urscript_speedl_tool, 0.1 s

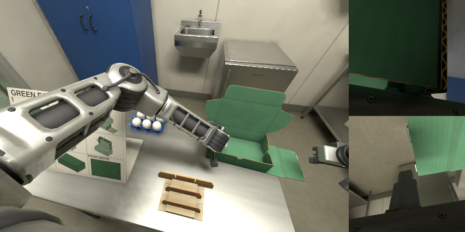R 507 474 246, 11 91 39, -96 0 27, 0. L 158 501 375, 17 76 63, -96 -1 28, 9. Base. Head 16 45. Camera 528, 0 71 71, 100 0 0

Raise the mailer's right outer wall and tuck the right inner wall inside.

speedl(in_tool([0.054, 0.005, 0.130, 0.02, 0.00, 0.04]), a=5) # right
rq_move(255) # right
speedl(in_tool([0.000, 0.000, 0.000, 0.00, 0.00, 0.00]), a=5) # left
rq_move(255) # left
set_base([0.000, 0.000, 0.00])
set_head([0.00, 0.00])
